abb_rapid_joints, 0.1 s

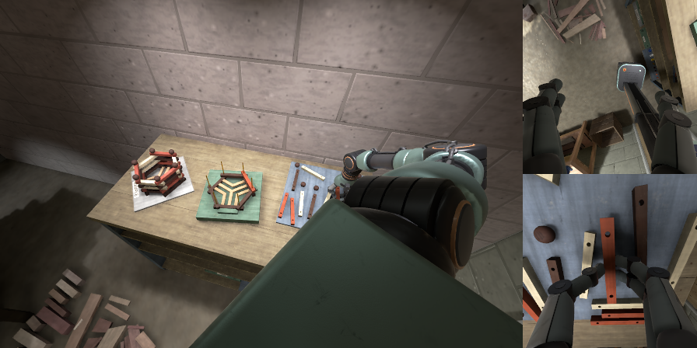R joints -38 69 71 84 -48 125, 223 -659 916, 0 0 -100, -86 -52 0, 9, tips 0 -14 144, 12 13 146, -12 13 146. L joints 5 146 116 -35 74 -75, 379 351 1442, 0 0 -100, 0 -100 0, 126, tips 0 75 145, 12 -74 147, -12 -74 147. Torso joints 926. Base. Head -45 50. Camera 106 -56 1683, 45 -45 -77, -71 -71 0
T_ROB_R: MoveAbsJ [-37.9,68.8,71.1,84.5,-47.6,124.9], vmax, fine, tool0;
T_ROB_R: g_MoveTo 9.3;
T_ROB_R: Set_thumb [0.0,-13.6,144.4];
T_ROB_R: Set_index [11.5,12.8,146.0];
T_ROB_R: Set_middle [-11.5,12.8,146.0];
T_ROB_L: MoveAbsJ [5.4,146.2,116.4,-35.2,73.5,-75.1], vmax, fine, tool0;
T_ROB_L: g_MoveTo 126.1;
T_ROB_L: Set_thumb [0.0,75.1,145.4];
T_ROB_L: Set_index [11.5,-74.1,146.5];
T_ROB_L: Set_middle [-11.5,-74.1,146.5];
Set_torso [925.8];
Set_base [0.0,0.0,0.0];
Set_head [-44.9,50.1];

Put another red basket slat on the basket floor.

T_ROB_R: MoveAbsJ [-35.6,70.1,73.6,83.3,-51.9,122.8], vmax, fine, tool0;
T_ROB_R: g_MoveTo 0.0;
T_ROB_R: Set_thumb [0.0,10.3,131.7];
T_ROB_R: Set_index [11.5,-5.4,137.8];
T_ROB_R: Set_middle [-11.5,-5.4,137.8];
T_ROB_L: MoveAbsJ [5.3,146.3,116.4,-35.2,73.5,-75.1], vmax, fine, tool0;
Set_base [-0.1,0.0,0.0];
Set_head [-44.8,50.0];
